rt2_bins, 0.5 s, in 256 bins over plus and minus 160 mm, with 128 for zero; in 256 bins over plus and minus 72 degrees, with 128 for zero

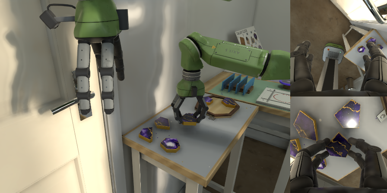R 505 -292 54, 0 0 -100, -95 -32 0, 41, tips 19 -27 147, 18 30 147, -18 31 147, -18 -33 147. L 646 51 292, 0 0 -100, 24 -97 0, 126, tips 18 74 147, 18 -74 147, -18 -74 147, -18 74 147. Base. Camera 481 375 432, 25 -88 -41, -97 -26 -2

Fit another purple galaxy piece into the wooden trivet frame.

0 115 88 128 128 128 38 202 128 128 128 128 128 128 128 128 128 128 128 128 128 128 128 128 128 128 0 128 128 128 128 128 128 128 128 128 128 128 128 128 128 128
